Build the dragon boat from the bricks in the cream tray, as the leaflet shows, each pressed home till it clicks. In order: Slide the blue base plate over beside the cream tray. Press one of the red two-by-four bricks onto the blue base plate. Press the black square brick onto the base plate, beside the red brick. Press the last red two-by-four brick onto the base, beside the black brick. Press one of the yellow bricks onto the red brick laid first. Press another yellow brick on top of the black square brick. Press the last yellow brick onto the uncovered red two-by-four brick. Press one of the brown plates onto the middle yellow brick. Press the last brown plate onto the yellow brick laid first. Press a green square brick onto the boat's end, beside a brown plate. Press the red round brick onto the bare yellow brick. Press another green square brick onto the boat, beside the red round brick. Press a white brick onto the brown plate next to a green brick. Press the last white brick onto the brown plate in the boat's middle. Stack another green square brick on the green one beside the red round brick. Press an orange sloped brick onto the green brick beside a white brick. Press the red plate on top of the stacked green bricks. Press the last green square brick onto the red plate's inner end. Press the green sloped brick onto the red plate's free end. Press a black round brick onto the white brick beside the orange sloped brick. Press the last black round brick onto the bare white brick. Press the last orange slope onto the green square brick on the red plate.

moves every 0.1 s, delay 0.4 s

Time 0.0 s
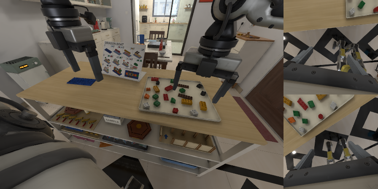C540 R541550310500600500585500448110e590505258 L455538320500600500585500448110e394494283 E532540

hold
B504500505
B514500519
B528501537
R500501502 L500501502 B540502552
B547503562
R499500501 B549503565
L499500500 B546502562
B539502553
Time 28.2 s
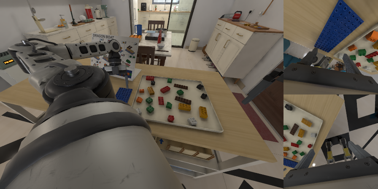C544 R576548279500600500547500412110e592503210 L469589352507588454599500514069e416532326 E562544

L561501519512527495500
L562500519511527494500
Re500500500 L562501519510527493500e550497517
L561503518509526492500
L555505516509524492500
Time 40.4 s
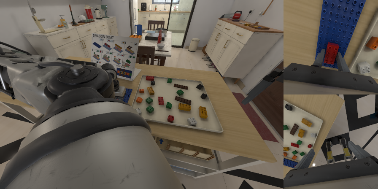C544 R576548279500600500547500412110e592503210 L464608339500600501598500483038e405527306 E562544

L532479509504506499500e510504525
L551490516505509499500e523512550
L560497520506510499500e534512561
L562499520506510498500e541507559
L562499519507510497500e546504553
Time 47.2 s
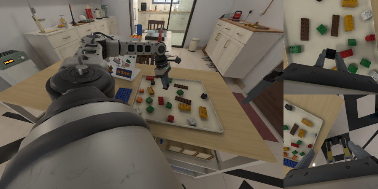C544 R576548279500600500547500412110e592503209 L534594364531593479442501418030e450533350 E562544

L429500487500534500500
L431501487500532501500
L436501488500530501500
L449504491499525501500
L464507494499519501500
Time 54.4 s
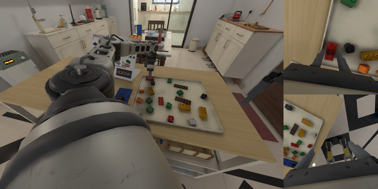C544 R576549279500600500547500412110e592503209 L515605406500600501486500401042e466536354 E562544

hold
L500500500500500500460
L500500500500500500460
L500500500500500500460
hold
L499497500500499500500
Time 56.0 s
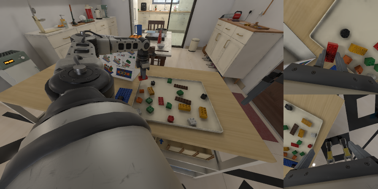C544 R576549279500600500547500412110e592503209 L498597391500600501541501409031e445531348 E562544

L464510467499466500500e471494465
L478516479499476500500
L490515490499487500500
L496510497
L499506500
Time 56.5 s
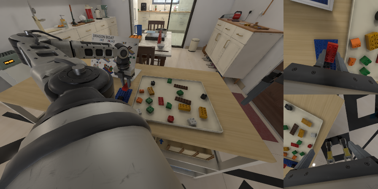C544 R576549279500600500547500412110e592503210 L472598368500600501594500467031e417527327 E562544

L499505500
L500503500
L500503500
hold
L500502500
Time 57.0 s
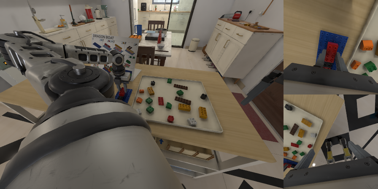C544 R576549279500600500547500412110e592503209 L468604364500600500599500483031e414526322 E562544

hold
hold
hold
L500500499
L500500497500501500500
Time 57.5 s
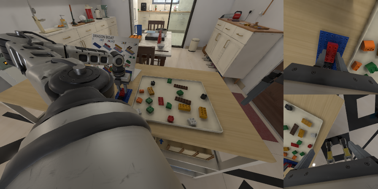C544 R576549279500600500547500412110e592503209 L468605364500600500598500483031e414526322 E562544

L500501496
L500502497
L500504499
L500505500
L500507500
L500509500
L499511500
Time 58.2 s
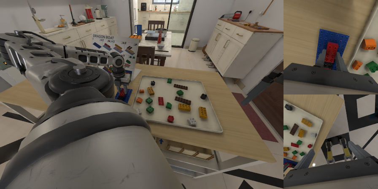C544 R576549279500600500547500412110e592503209 L468605362500600500598500482031e414526322 E562544

L500512500
L500513500
L500515500
L500517500
L500501501
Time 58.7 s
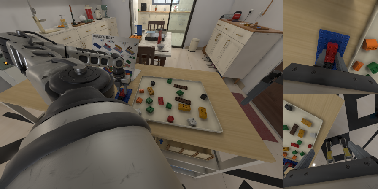C544 R576549279500600500547500412110e592504210 L468607363500600500598500482031e414526323 E562544

hold
hold
hold
hold
hold
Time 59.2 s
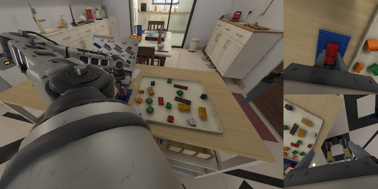C544 R576549279500600500547500412110e592504210 L468608363500600500598500482031e414526323 E562544

L500499499500500500511
hold
hold
hold
L500499500
L503488500499499500500
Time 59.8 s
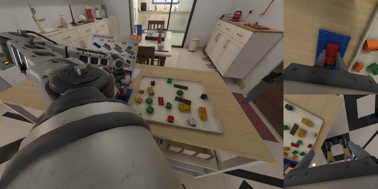C544 R576549279500600500547500412110e592503209 L468608363500600500598500482032e414526323 E562544

L510477501498497501500
L528479504496492501500
L548489506494488501500
L560496508492485500500
L563499508492484500500
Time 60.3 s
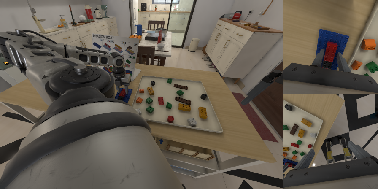C544 R576549279500600500547500412110e592503209 L469604362500600499599500483042e414526323 E562544

L560500508493485500500
L556500507493486499500
L545503505494489499500
L533507504496492499500
L518507503498495499500
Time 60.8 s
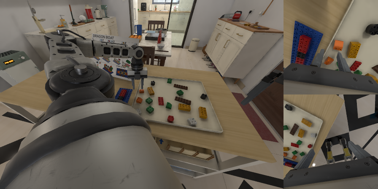C544 R576549279500600500547500412110e592503209 L496600366501599487600500507042e430529340 E562544

L506504501
hold
hold
hold
L500504502
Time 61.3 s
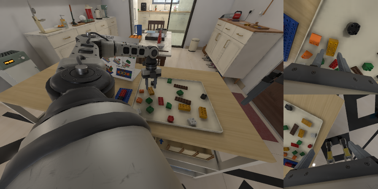C544 R576549279500600500547500412110e592503209 L514602368504598479597500523042e448533350 E562544

L499508503501500500500
L500512502
L500513500
L500511500
L499508500
L500505500
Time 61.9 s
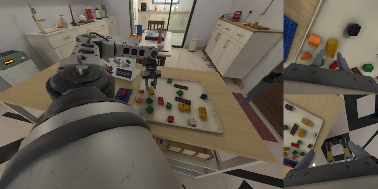C544 R576549279500600500547500412110e592503209 L514604369505598480597500523042e448533350 E562544

hold
hold
hold
L500499500500500500460
L500500500500500500460
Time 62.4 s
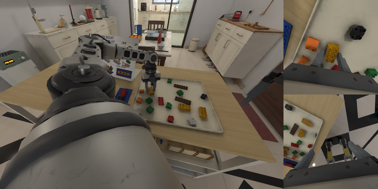C544 R576549279500600500547500412110e592503209 L514609369505598480597500523042e449534350 E562544

L500500500500500500490
L500500500500500500490
L499491500500500500490
L499475499500501500500
L488468492500504500500
L468474479500508500500
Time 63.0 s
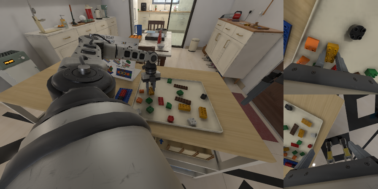C544 R576549279500600500547500412110e592503209 L514609369505598480597500523031e449534350 E562544

Re500500501 L452484469499511500500e452492474
L445493463499512500500e450494468
L444499462499512500500e452493462
L443501462499512500500e455491457
L445500463499512501500e458491453
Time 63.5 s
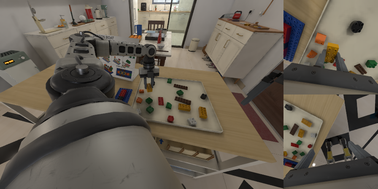C544 R576549279500600500547500412110e592503209 L508598365504598481599500517031e441531347 E562544

L447500464499512501500e463491450
L455503469499511501500
L466507477499508500500
L478508486499505500500
L490507494
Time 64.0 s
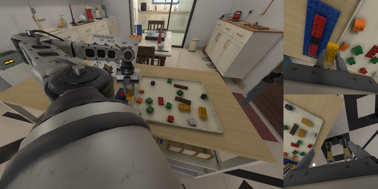C544 R576549279500600500547500412110e592504209 L479596346500598480600499495031e416527325 E562544

L498506499
L500505501
L500504500
L500503500
L501502500
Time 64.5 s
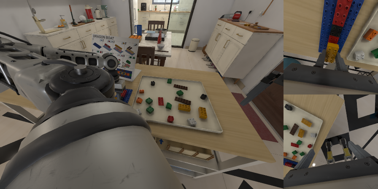C544 R576550279500600500547500412110e592504210 L463599335497598479598499483031e407523309 E562544

L500502500
hold
hold
hold
L500501499500501500500
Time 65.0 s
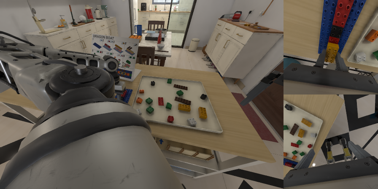C544 R576550279500600500547500412110e592504209 L463601335497598479599499483031e407523310 E562544

L500503498500502500500
L500504498
L500504499e500504500
L500504500
L500505500
L500508500
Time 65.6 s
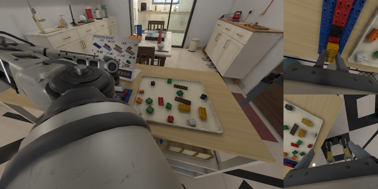C544 R576550279500600500547500412110e592504209 L463602334497598479598500481031e407523311 E562544

L500510500
L500512500
L500501501500500500500
hold
hold
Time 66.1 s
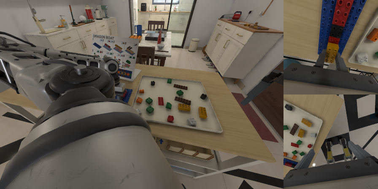C544 R576549279500600500547500412110e592504210 L463603335496598480598500481031e407524311 E562544

hold
hold
hold
hold
hold
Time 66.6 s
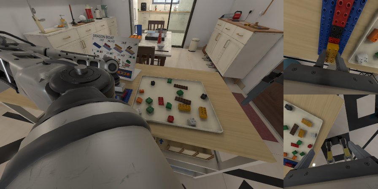C544 R576549279500600500547500412110e592504210 L463603335496598480598500481031e407523311 E562544

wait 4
L500502500
L500504499
L500507499
L500509499
L500510499
L500511499
L500514499
L500501501
L500501500
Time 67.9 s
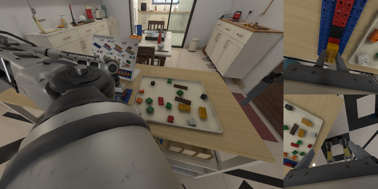C544 R576549279500600500547500412110e592504210 L463604335496598480598500481031e408523312 E562544

hold
hold
hold
hold
L500500500
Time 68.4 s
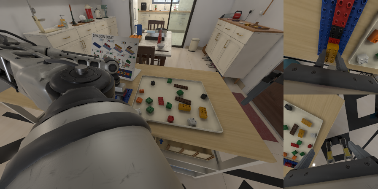C544 R576549279500600500547500412110e592504209 L463604335496598480598500481031e408523311 E562544

hold
hold
hold
L500500500500500500511
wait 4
L503491500
L508478499500501500500
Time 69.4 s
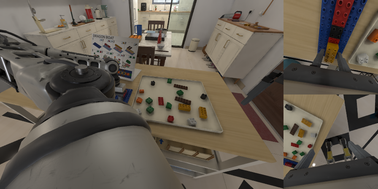C544 R576549279500600500547500412110e592504209 L463604335496598480598500481042e408523312 E562544

L524477497501501500500
L546487496502501499500e519509535
L562496495503502499500e533514553
L568499495503502499500e544515559
L568500495503502499500
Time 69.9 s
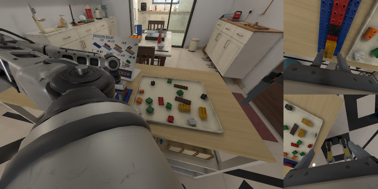C544 R576549279500600500547500412110e592504210 L466598334496598480598500480042e408522311 E562544

L567500495503502499500
L567500495503502499500
L567500495503502499500
L568500495503502498500
L568500495504502498500e570507518
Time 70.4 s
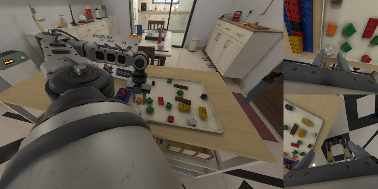C544 R576549279500600500547500412110e592503209 L499596332496599486597500477042e426528337 E562544

L567500495504502498500e569504510
L567500496503502499500e567504503
L567501496503502499500e567504496
L568501496503502498500e564503490
L566502496504502498500e559503485
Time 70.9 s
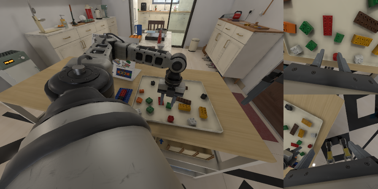C544 R576549279500600500547500412110e592503209 L535595329497600492596500473042e463534354 E562544

L562505496e556504480
L550512498503501498500e543504481
L534518500503501498500
L518517501502501499500
L507510502
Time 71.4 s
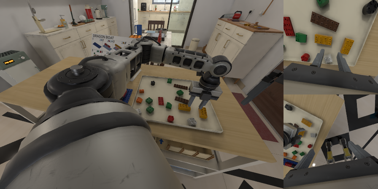C544 R576549279500600500547500412110e592504209 L570596326499600497595500470042e499536351 E562544

L501504502
hold
hold
hold
L500504502
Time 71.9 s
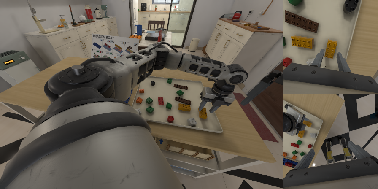C544 R576549279500600500547500412110e592504209 L583603325500600499595500469042e514539344 E562544

L500508503
L499512502
L500512500
L500511500
L500508500
hold
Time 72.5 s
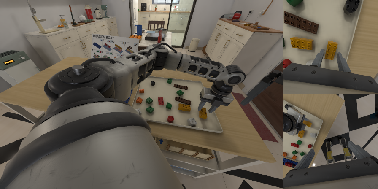C544 R576549279500600500547500412110e592504209 L583604326500600500595500469042e513540344 E562544

L500501500
hold
hold
L500500500501500500460
L500500500501500500460
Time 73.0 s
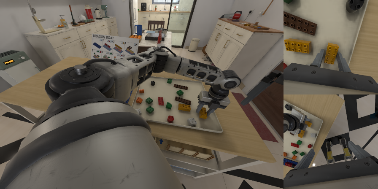C544 R576549279500600500547500412110e592504209 L582609326500600500595500469042e513542343 E562544

L500500500500501500460
L500500500500500500490
L499491500500500500490
L498474500500500500490
L485465504
L463468509500498500500
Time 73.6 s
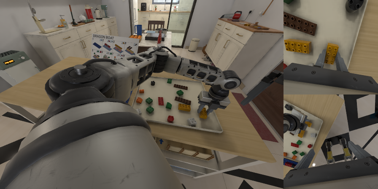C544 R576549279500600500547500412110e592504209 L583609326500600500595500468031e513542343 E562544

L444479513e446488524
L435489514499498500500e438491521
L433496514499498501500e435495515
L432500515500498501500e431495509
L432501516500498501500
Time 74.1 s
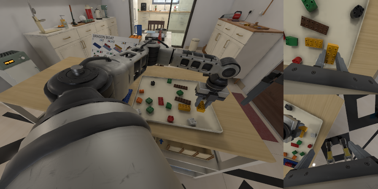C544 R576549279500600500547500412110e592504209 L572596329501600501595500470031e506537348 E562544

L432501515500498501500
L432501515500498501500
L432501515500498501500
L432501515499498501500
L432500515500497501500
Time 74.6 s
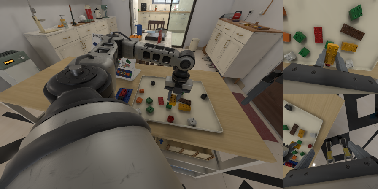C544 R576549279500600500547500412110e592504209 L537594336501600501596499473031e470533355 E562544

L432500516
L432500516500498500500e445492449
L434501515e453494447
L437502514500498501500e463493450
L448506511500498501500e476495461
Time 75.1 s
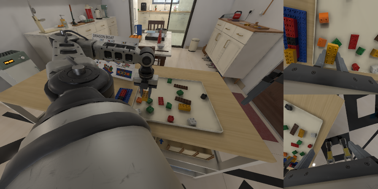C544 R576549279500600500547500412110e592504209 L501594344501600501597499478031e433530341 E562544

L465514508
L481516505
L492511502
L499507500
L501505500500499500500
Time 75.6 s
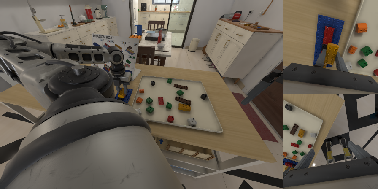C544 R576549279500600500547500412110e592503210 L470596351501600500598499481031e410526316 E562544

L500504501
L500503500
L500502500
L500502500
hold
